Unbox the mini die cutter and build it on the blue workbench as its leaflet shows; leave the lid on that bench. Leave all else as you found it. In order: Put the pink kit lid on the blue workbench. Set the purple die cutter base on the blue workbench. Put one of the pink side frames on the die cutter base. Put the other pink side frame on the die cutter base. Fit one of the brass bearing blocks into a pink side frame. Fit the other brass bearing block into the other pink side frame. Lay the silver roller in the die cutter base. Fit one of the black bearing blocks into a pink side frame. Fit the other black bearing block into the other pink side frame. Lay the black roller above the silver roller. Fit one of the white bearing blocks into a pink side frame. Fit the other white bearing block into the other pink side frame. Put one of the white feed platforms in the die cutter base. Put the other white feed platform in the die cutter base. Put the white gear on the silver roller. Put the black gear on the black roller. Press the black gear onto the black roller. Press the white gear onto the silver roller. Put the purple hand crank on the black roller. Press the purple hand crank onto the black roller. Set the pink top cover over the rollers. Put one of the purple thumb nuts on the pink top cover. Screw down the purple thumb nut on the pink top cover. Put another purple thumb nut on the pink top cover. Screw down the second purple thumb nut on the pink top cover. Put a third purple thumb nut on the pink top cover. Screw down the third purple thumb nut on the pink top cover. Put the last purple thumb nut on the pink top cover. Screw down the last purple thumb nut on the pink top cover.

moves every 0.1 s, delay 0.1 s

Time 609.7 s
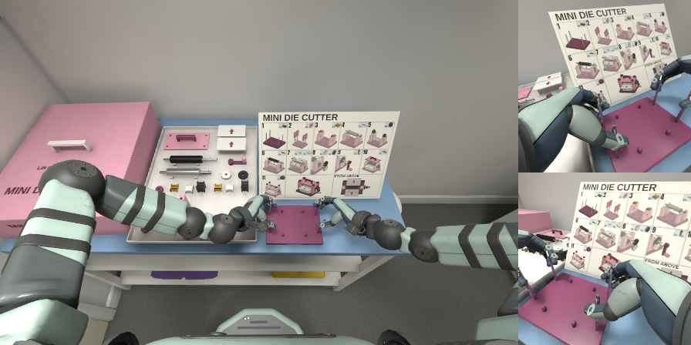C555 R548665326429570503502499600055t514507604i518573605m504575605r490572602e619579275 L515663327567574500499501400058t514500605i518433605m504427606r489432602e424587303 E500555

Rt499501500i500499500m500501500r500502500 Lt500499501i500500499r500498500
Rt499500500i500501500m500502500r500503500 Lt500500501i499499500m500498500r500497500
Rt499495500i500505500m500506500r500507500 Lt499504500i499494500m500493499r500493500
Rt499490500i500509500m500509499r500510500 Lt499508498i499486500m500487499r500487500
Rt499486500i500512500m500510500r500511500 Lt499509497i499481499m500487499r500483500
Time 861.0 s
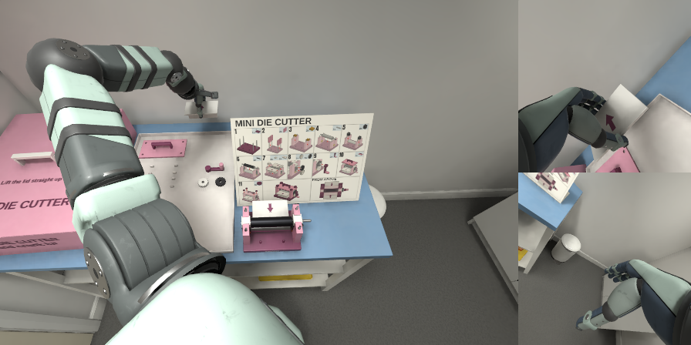C556 R636626222501600500540500592081t513490603i518589604m504590605r490590602e594585144 L455631413500600502504502400059t513498605i518427606m503426605r490427602e430547330 E543555

L505444494500502499500e507463486
L513449487501505499500e513456482
L523456479503507500500e526447477
L532471471504509500500e534449476
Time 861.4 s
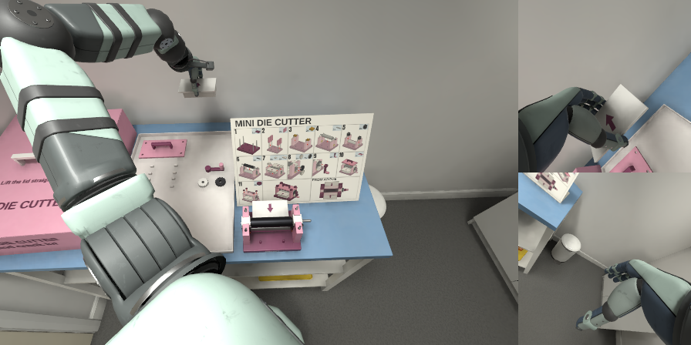C556 R636626222501600500540500592081t513490603i518589604m504590605r490590602e594585144 L460609409501600504499504400059t513498605i518427606m503426605r490427602e436528322 E543555

L538484466504512500500e533459478
L541494464504513499500e529469481
L541498464504513499500e530475483
L540499465504513499500e533479484
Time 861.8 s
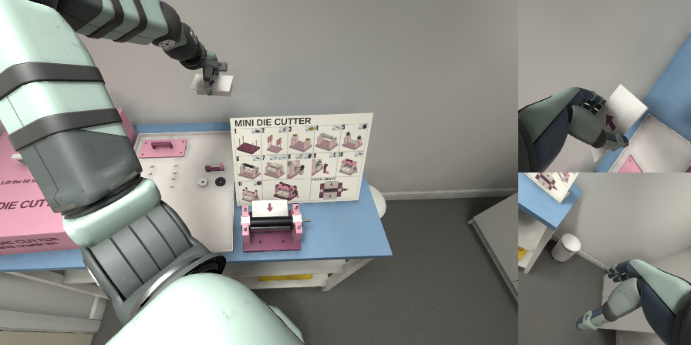C555 R636626222501600500540500592081t513490603i518589604m504590605r490590602e594585144 L476603395503600509481510402059t513498605i518427606m503426605r490427602e449513313 E543555

L540499465504513499500e538481484
L541499464504513498500t500487500m501503500r499503500e541484484
L542499464504514498500e543487484
L542499464504514498500e545491484
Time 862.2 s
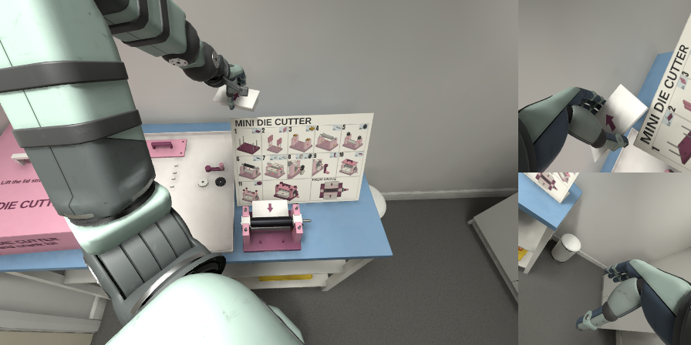C555 R636626222501600500540500592081t513490603i518589604m504590605r490590602e594585144 L494603380507599514463516408059t513499605i518427606m504426605r489427602e466506306 E543555

L541500465504513498500e547495483
L540504465504513497500e541499487
L540509466504513497500
L538516468503513497500
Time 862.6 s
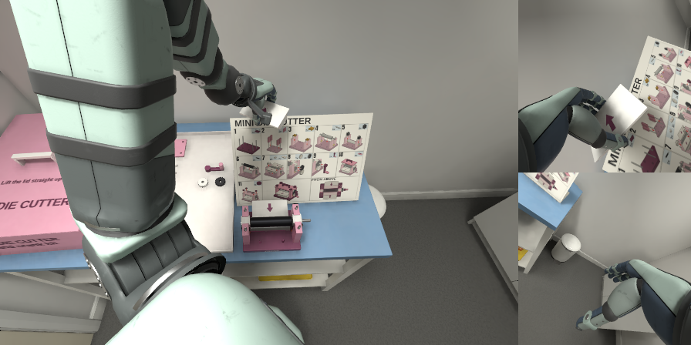C555 R636626222501600500540500592081t513490603i518589604m504590605r490590602e594585144 L512605365513597519446523419059t513499605i518427606m504426605r489427602e483505300 E543555

L535523469503512498500
L532529472503511498500
L532534473502511498500
L531537474502510497500
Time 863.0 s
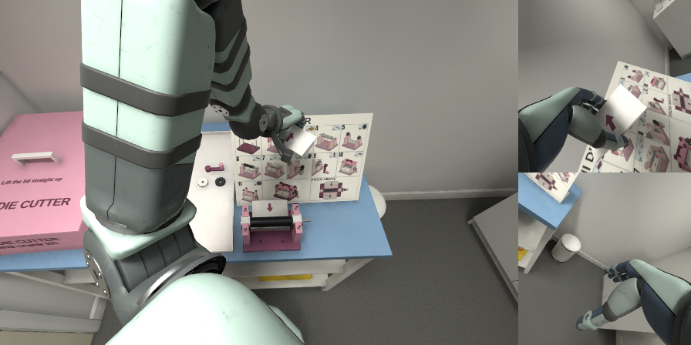C555 R636626222501600500540500592081t513490603i518589604m504590605r490590602e594585144 L528615352519596520434528430059t513499605i518427606m504426605r489427602e493512307 E543555

L529538475502510497500e523533530
L527537476502509498500e523536527
L525534478502509498500e525536521
L520526482502507498500e522531513
